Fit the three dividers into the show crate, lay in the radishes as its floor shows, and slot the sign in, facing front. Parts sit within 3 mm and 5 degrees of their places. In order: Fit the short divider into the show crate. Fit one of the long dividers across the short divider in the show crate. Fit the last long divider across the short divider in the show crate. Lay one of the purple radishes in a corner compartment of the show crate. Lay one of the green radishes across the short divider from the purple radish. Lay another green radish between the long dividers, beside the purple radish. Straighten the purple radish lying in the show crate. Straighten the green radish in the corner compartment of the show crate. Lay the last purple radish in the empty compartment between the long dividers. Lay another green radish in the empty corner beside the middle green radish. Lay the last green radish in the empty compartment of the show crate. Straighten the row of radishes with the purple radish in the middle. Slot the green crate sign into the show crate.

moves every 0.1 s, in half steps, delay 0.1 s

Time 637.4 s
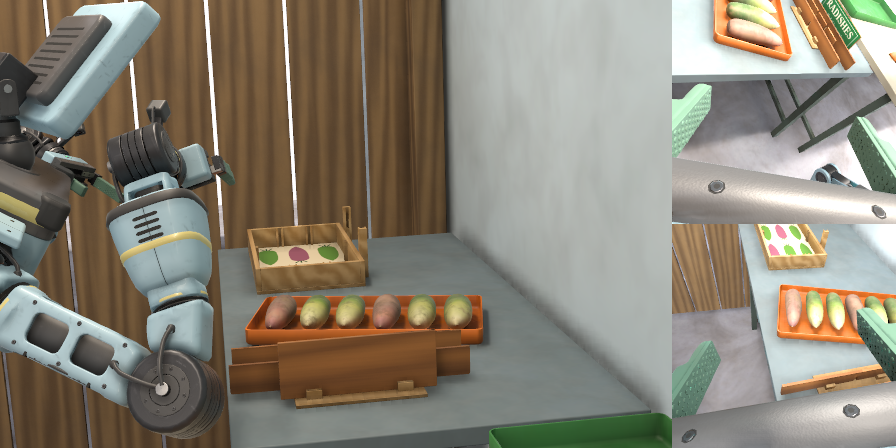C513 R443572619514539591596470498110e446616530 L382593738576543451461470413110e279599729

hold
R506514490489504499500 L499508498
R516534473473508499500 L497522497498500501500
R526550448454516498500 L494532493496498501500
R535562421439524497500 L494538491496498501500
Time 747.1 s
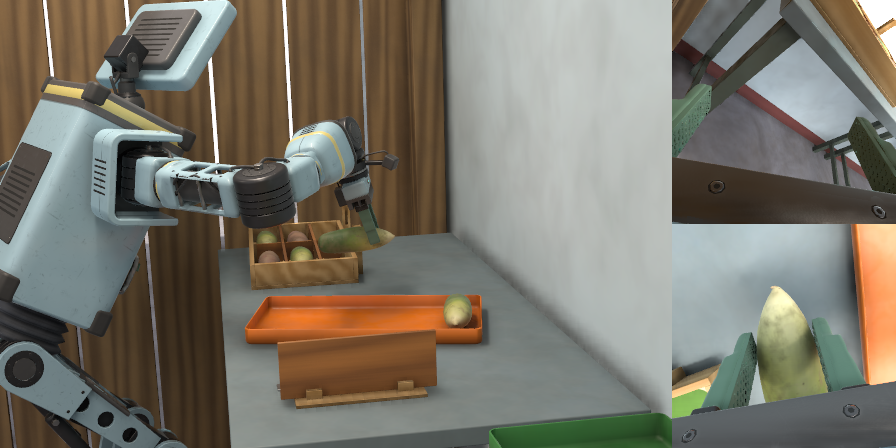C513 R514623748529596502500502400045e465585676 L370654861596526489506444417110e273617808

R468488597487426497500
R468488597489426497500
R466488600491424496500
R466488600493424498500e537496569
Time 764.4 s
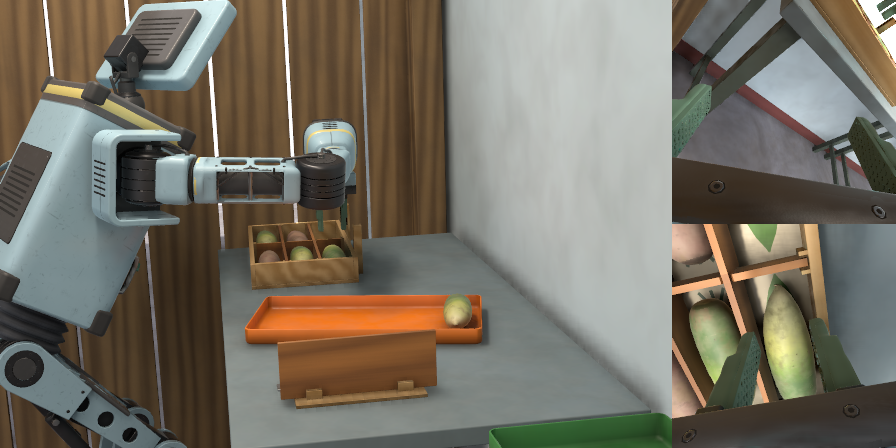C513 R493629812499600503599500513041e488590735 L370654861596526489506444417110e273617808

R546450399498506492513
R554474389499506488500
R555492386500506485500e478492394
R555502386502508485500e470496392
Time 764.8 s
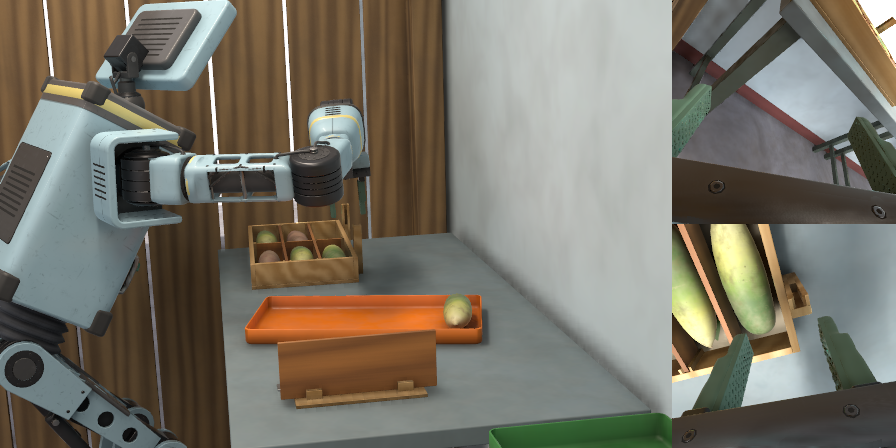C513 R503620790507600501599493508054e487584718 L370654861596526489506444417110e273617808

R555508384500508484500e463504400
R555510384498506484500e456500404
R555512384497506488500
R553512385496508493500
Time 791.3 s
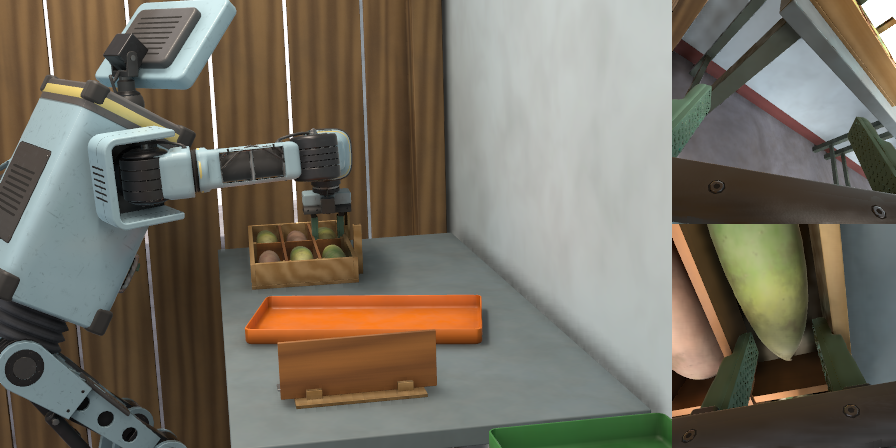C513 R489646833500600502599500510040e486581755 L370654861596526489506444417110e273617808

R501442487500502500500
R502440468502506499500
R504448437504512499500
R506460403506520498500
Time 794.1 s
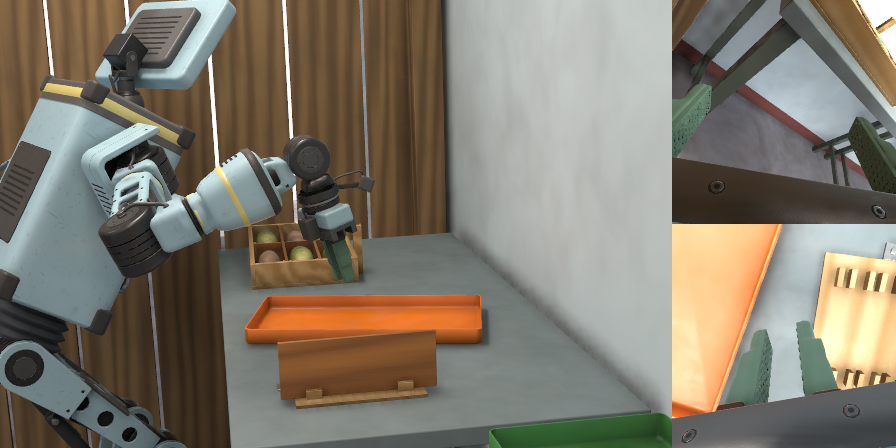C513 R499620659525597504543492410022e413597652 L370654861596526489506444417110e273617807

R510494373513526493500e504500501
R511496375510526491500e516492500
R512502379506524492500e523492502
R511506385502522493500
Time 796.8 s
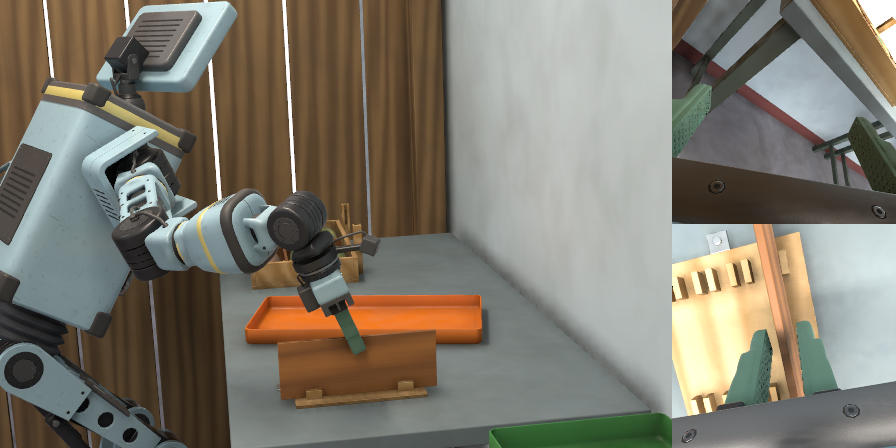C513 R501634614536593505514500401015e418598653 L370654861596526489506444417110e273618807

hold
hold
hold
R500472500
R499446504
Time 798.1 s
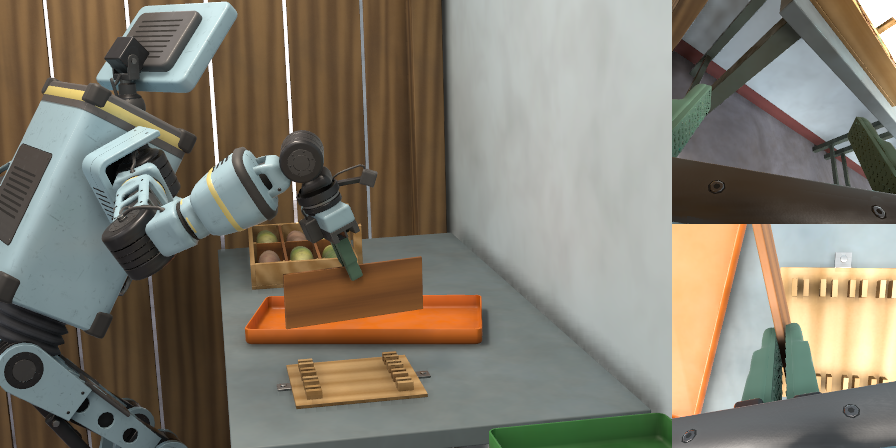C513 R502615650533594513539499408005e415597653 L370654861596526489506444417110e273618807

R502488634501472502500e508480498
R500486634500472500500e521482501
R500488634502472499500e536484505
R502488634502472501500e545486507
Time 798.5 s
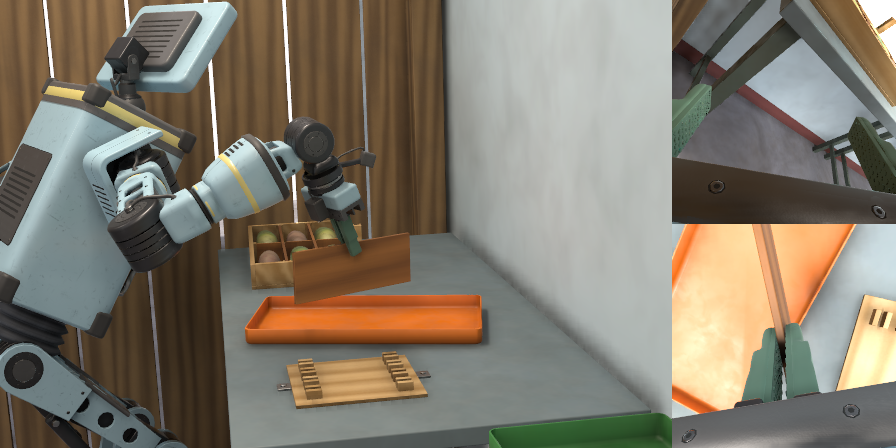C513 R503612679529594519557499418005e417594652 L370654861596526489506444417110e273618807

R502488634501470502500e561484513
R502488634500470500500e566478516
R500488634500472500500e570478523
R500488632501474502500
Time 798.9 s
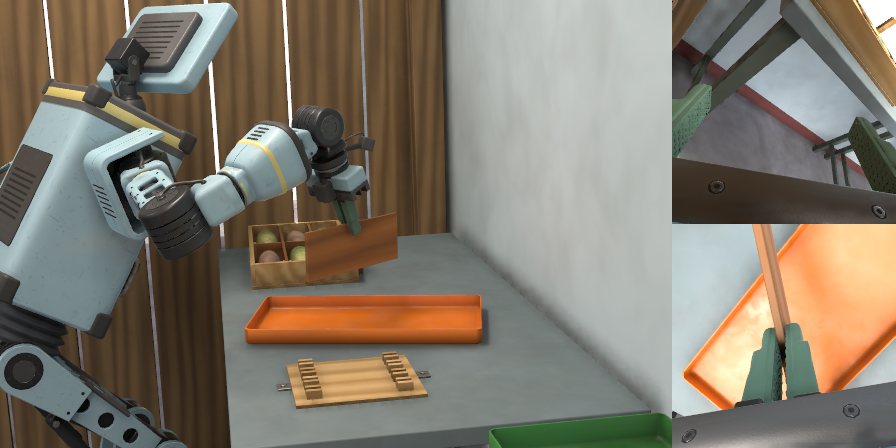C513 R503610709523594524573499432005e430590655 L370654861596526489506444417110e273618807

R501486632500472500500
R501488630500472500500
R501486630502472499500
R499488631502474501500
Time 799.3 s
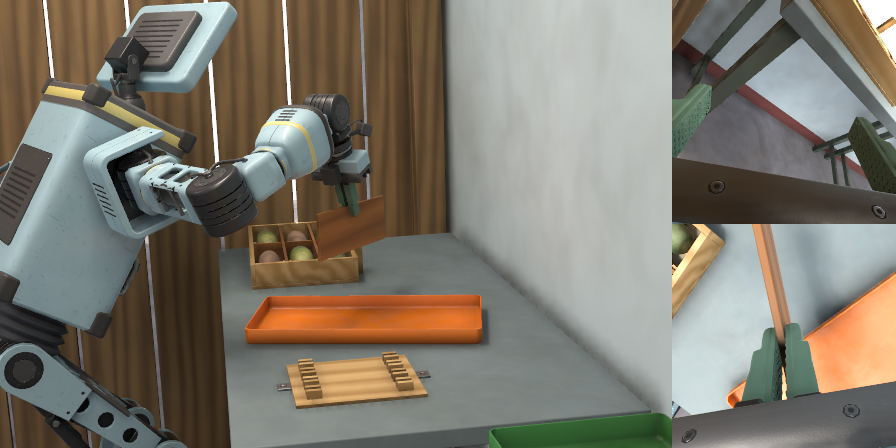C513 R504607738518594528586499449005e448584663 L370654861596526489506444417110e273618807

R499488631500474500500
R501486630500472500500e580466583
R501486630500472500500e573464590
R501486630500472500500e567468598
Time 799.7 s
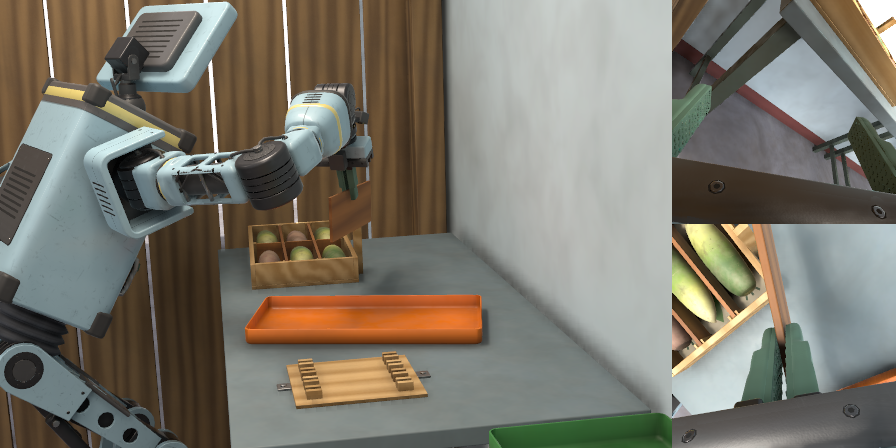C513 R504604768510594531595500468005e467577679 L370654861596526489506444417110e273618807

R499488631500472500500e561474608
R499488631500474500500e552478611
R499490631501474498500e541476615
R500492628501474498500
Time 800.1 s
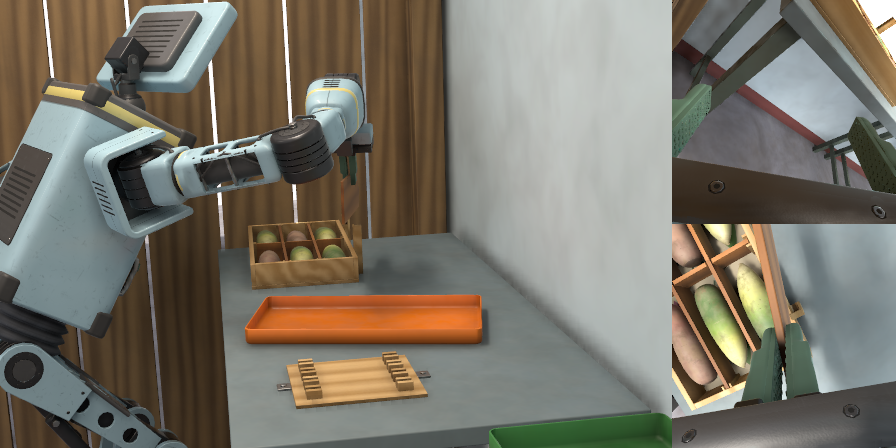C513 R504602797503595532599501488005e481570703 L370654861596526489506444417110e273618807

R500498620500474500500
R499506608500476500500
R500518579500484500500
R501522545502490499500
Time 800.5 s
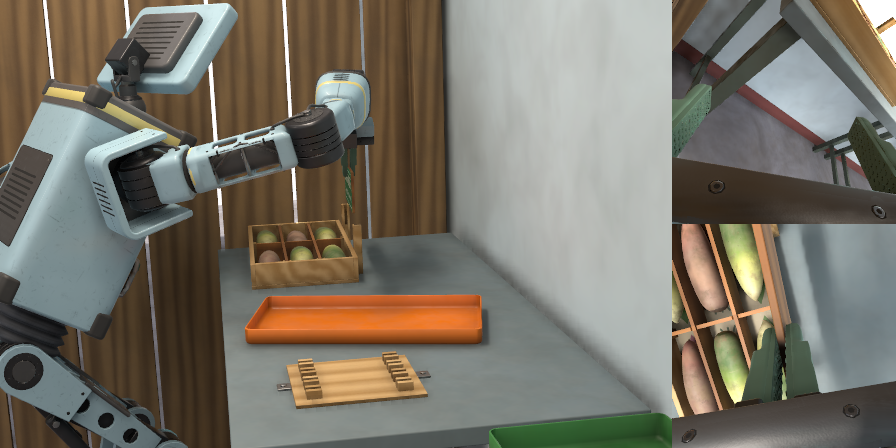C513 R503603822497595532600501507005e486568729 L370654861596526489506444417110e273618807

R503514518
hold
hold
hold
hold
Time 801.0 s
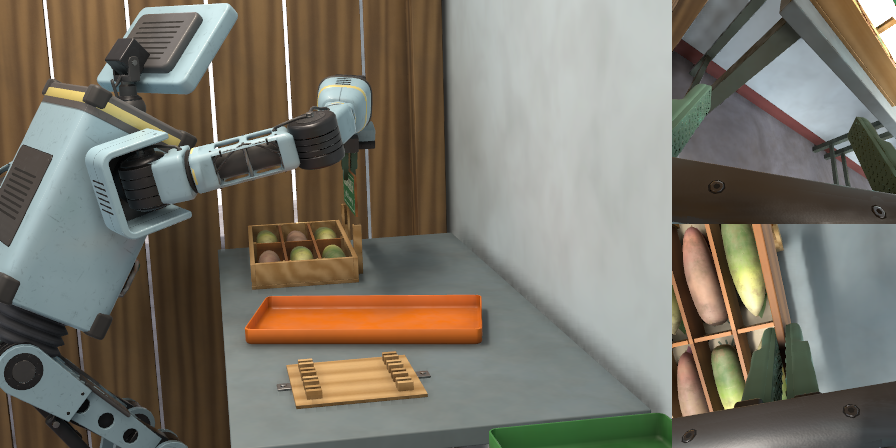C513 R503605826496594533599500510005e487569734 L370654861596526489506444417110e273618807

hold
R499500498
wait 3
R498506501
R498512501
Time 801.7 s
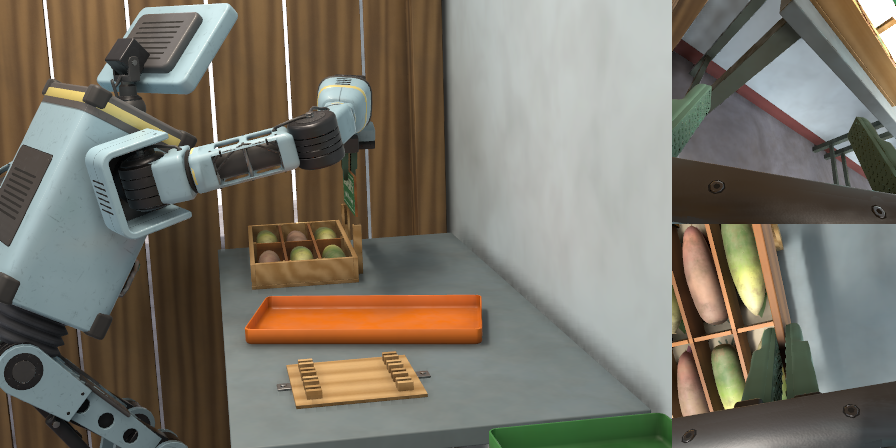C513 R503605826496594533599500510005e487569734 L370654861596526489506444417110e273618807

R500514500
R500512500
R499508504
R499506511
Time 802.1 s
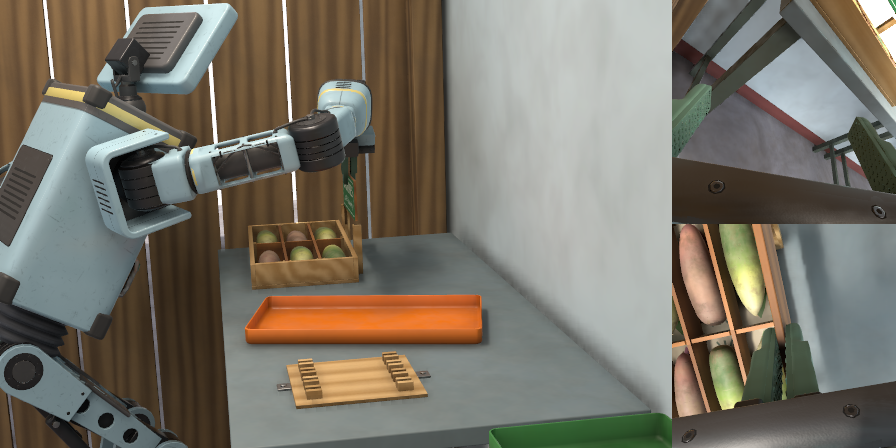C513 R503608826496594533599500510005e487571734 L370654861596526489506444417110e273618807

R500508506502500499500
R499514498504500501500
R501522496507500502500
R501528496
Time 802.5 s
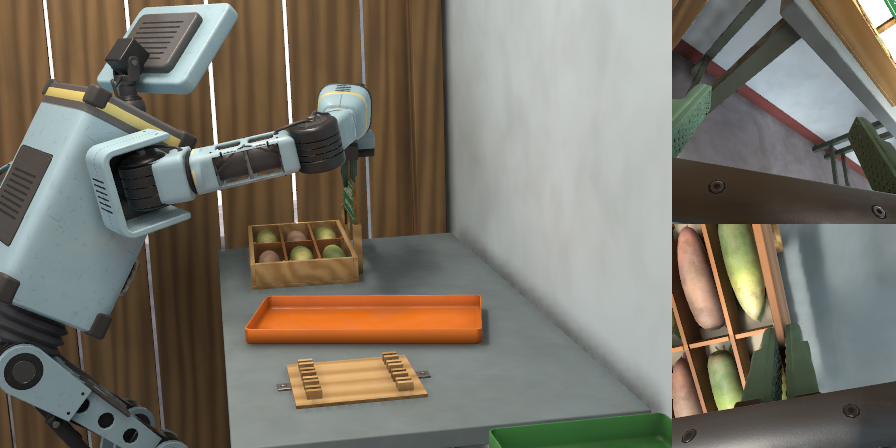C513 R503610827496594534600500510005e487572733 L370654861596526489506444417110e273618807

R501536498502500499500
R500542500
R499536498
R500526500e499504496
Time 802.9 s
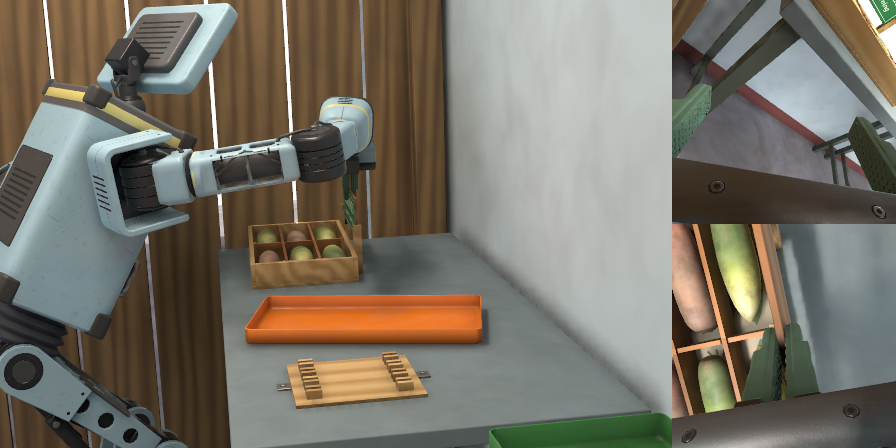C513 R503618827496593536599500510005e488576731 L370654861596526489506444417110e273618807

R500512500
hold
hold
hold
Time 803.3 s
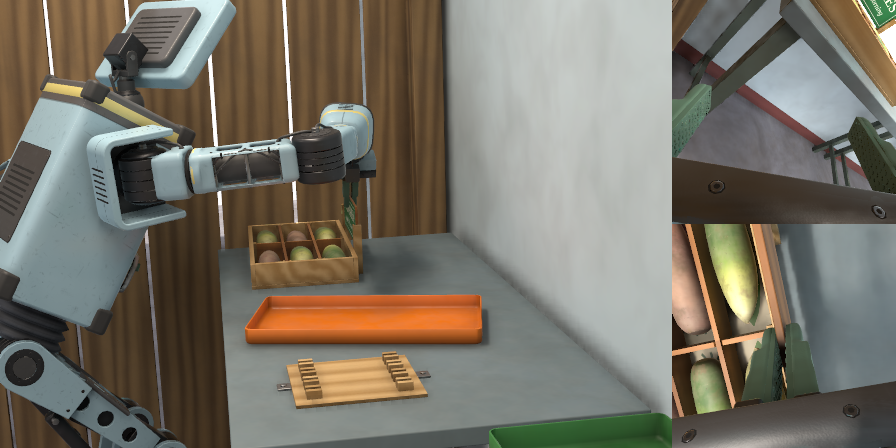C513 R503621826496593537599500510005e488577731 L370654861596526489506444417110e273617807

R498504501501500502511
hold
hold
R500498500
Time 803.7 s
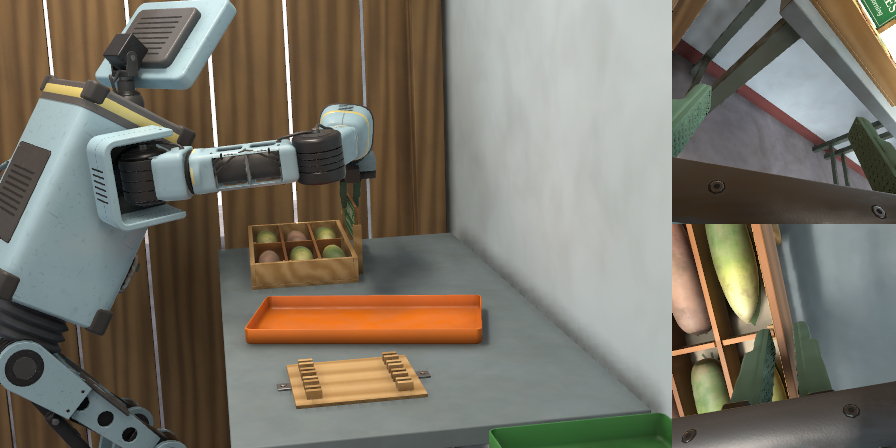C513 R503622826496593537599500510016e488577731 L370654861596526489506444417110e273617807

R500492500
R500470500
R498446499
R487432489
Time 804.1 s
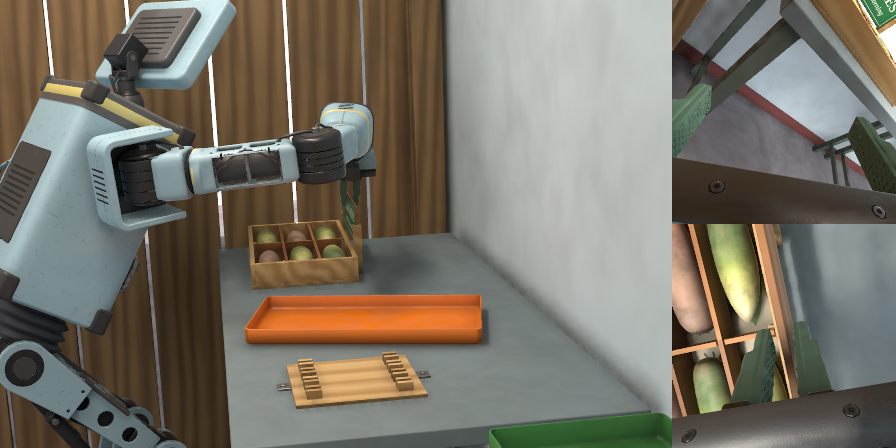C513 R503619826496593537599501510016e488576731 L370654861596526489506444417110e273617807

R473430474
R445444448
R421466428498500501540
R414484423498500501540e484486424
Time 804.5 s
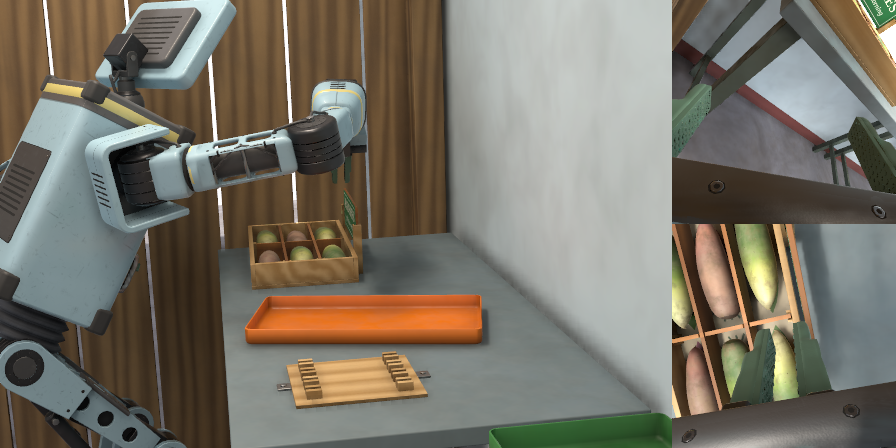C513 R496605821496593537599500510016e487570725 L370654861596526489506444417110e273617808

R422494430500500500540
R438500446500500500532
R459500463
R479502483
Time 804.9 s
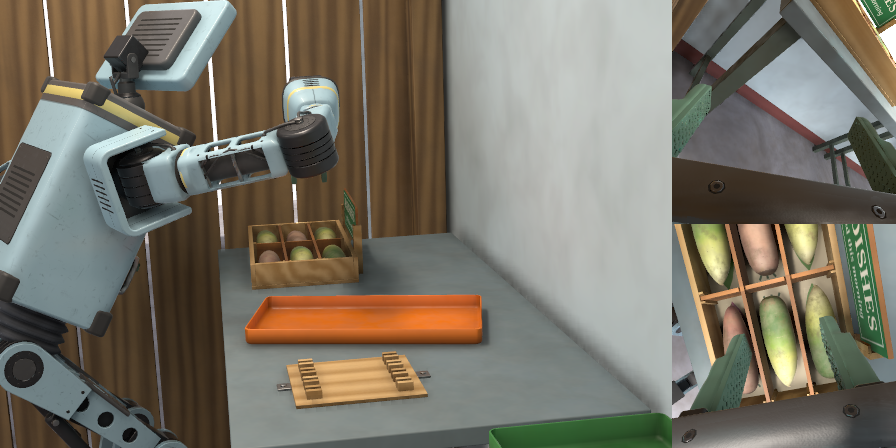C513 R480602806497593537600499510063e483569710 L370654861596526489506444417110e273618807

hold
hold
R500500500
hold
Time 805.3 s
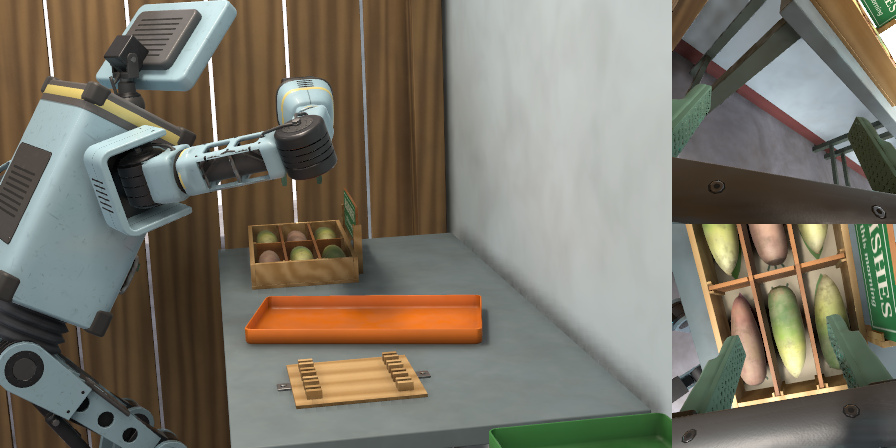C513 R477602804497593537600500510066e483569708 L370654861596526489506444417110e273617807

hold
hold
hold
hold
